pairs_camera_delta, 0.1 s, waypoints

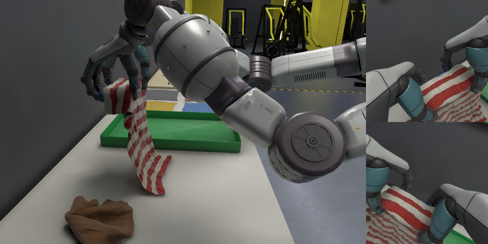R -171 -118 963, -3 99 13, -100 -3 -2, 77, tips 21 8 153, 30 107 155, 6 105 154. L -183 -81 848, 1 87 49, 98 8 -18, 77, tips 22 -8 153, 30 -106 154, 5 -104 154. Base. Camera 465, 2 -95 -32

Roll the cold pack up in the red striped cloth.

R: position x=+13 y=-53 z=-19 rotation rx=+0.0 ry=+0.2 rz=+0.1 grip=-15 thumb thumb_x=+1 thumb_y=+21 thumb_z=-1 index index_x=-1 index_y=-12 index_z=+0 middle middle_x=+0 middle_y=-8 middle_z=-1 | L: position x=+13 y=-52 z=-20 rotation rx=+0.0 ry=+0.1 rz=-0.1 grip=-15 thumb thumb_x=+0 thumb_y=-20 thumb_z=-1 index index_x=+0 index_y=+14 index_z=-1 middle middle_x=+0 middle_y=+7 middle_z=-1 | base forward=+0 left=+1 turn_left=+0.0
